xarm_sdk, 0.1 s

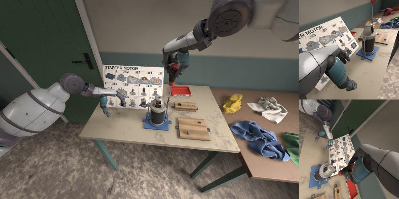R 643 -55 371, 19 -7 -98, 60 80 6, 11, tips 22 37 152, 23 82 155, 9 55 79. L 618 245 127, -18 -25 -95, -81 58 0, 84, tips 22 -6 153, 34 -110 155, 9 -110 154. Base. Camera 205 8 610, 73 7 -68, 9 -100 0
right.set_servo_cartesian([643.0, -54.8, 371.5, 176.5, 11.1, 142.5])
right.set_gripper_position(79)
right.move_thumb(21.5, 37.2, 152.3)
right.move_index(23.4, 82.1, 154.6)
right.move_middle(8.9, 55.3, 78.5)
left.set_servo_cartesian([617.6, 244.6, 126.8, -180.0, -18.0, -125.6])
left.set_gripper_position(600)
left.move_thumb(21.6, -5.9, 153.3)
left.move_index(33.5, -110.2, 154.7)
left.move_middle(8.8, -110.4, 154.3)
base.move(0.0, 0.0, 0.0)

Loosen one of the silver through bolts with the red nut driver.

right.set_servo_cartesian([644.2, -56.2, 368.4, 176.3, 10.4, 159.5])
right.set_gripper_position(2)
right.move_thumb(27.3, 77.6, 135.0)
right.move_index(31.1, 40.6, 136.3)
right.move_middle(8.8, 55.3, 79.0)
left.set_servo_cartesian([618.3, 244.2, 126.4, -180.1, -18.0, -125.6])
left.set_gripper_position(604)
left.move_thumb(21.7, -5.5, 153.3)
left.move_index(33.7, -110.0, 154.6)
left.move_middle(8.8, -110.7, 154.4)
base.move(0.1, 0.1, 0.0)
